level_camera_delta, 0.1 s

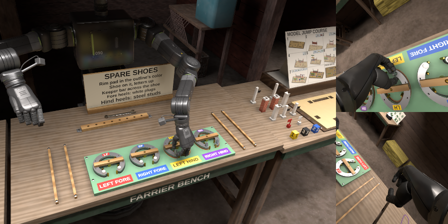R -400 619 744, 1 100 0, 70 0 -72, 10, tips 17 29 106, 17 65 108, 7 43 74, -10 40 66, -22 39 59. L 102 861 905, -24 93 29, -59 -38 71, 18, tips 15 -30 124, 23 -63 125, 6 -63 125, -10 -40 66, -21 -39 60. Base. Camera 920, 4 59 81, 100 -7 0

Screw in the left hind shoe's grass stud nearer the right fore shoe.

R500500500t500500500i500500500m500500500r500500500l500500500 L500500500500439500499t500500500i500500500m500500500l500500500 B500500500
